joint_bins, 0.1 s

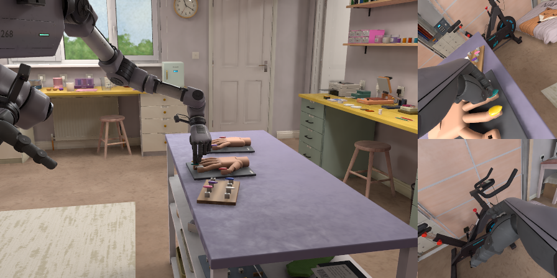R joints -15 -7 132 -48 -73 111, 392 -372 295, 78 -10 -62, -17 -98 -5, 96, tips 15 -12 123, 26 105 124, 5 106 125, -16 106 122, -40 102 103. L joints -7 52 74 94 -67 -85, 338 525 50, -2 -3 -100, -52 85 -1, 0, tips 15 -46 123, 21 -53 125, 5 -48 123, -11 -40 62, -27 -38 56. Torso joints 739. Base. Camera 843 -793 489, -31 92 -24, 95 32 0

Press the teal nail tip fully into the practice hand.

128 128 128 128 128 128 255 128 128 128 128 128 128 128 128 128 128 128 128 128 128 128 128 128 128 128 128 128 0 128 127 128 128 129 128 128 129 127 128 128 127 128 128 128 128 128 128 128
